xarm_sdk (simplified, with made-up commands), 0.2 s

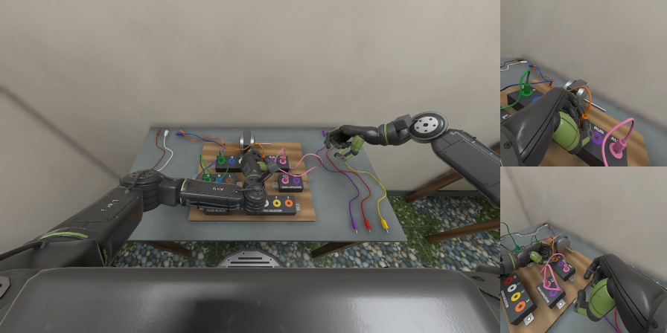R 434 -260 151, -25 54 -81, 91 42 0, 12, tips 17 28 107, 17 66 108, 7 43 74, -10 40 66, -21 39 59. L 486 -51 62, 66 -54 -53, -70 -70 -15, 0, tips 21 -34 107, 19 -56 107, 6 -33 94, -10 -43 56, -22 -42 50. Base. Head 0 56. Camera 92 -2 584, 56 0 -83, 0 -100 0
right.set_servo_cartesian([434.2, -259.9, 151.5, -179.9, -36.4, 114.7])
right.set_gripper_position(105)
right.move_thumb(17.4, 27.7, 106.7)
right.move_index(17.4, 66.0, 107.9)
right.move_middle(6.6, 43.1, 74.3)
right.move_ring(-9.9, 40.1, 65.9)
right.move_little(-21.5, 38.8, 59.2)
left.set_servo_cartesian([485.8, -51.4, 62.3, -163.9, -56.5, -58.4])
left.set_gripper_position(0)
left.move_thumb(20.6, -34.1, 106.9)
left.move_index(18.8, -56.4, 106.6)
left.move_middle(6.1, -33.3, 93.9)
left.move_ring(-9.8, -43.2, 55.8)
left.move_little(-21.7, -42.4, 50.3)
base.move(0.0, 0.0, 0.0)
head.move(0.1, 56.1)

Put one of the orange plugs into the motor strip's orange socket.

right.set_servo_cartesian([434.6, -260.1, 151.2, -179.9, -36.3, 114.7])
right.set_gripper_position(101)
right.move_thumb(17.3, 27.6, 106.7)
right.move_index(17.9, 65.5, 107.8)
right.move_middle(6.2, 43.0, 73.6)
right.move_ring(-10.0, 40.6, 65.8)
right.move_little(-21.2, 38.9, 58.8)
left.set_servo_cartesian([488.3, -49.9, 62.2, -164.2, -56.7, -58.2])
left.move_thumb(18.8, -45.5, 101.1)
left.move_index(20.4, -46.5, 100.3)
left.move_middle(5.9, -33.7, 94.5)
left.move_ring(-9.9, -43.2, 55.8)
left.move_little(-21.5, -42.4, 50.6)
head.move(0.1, 55.9)
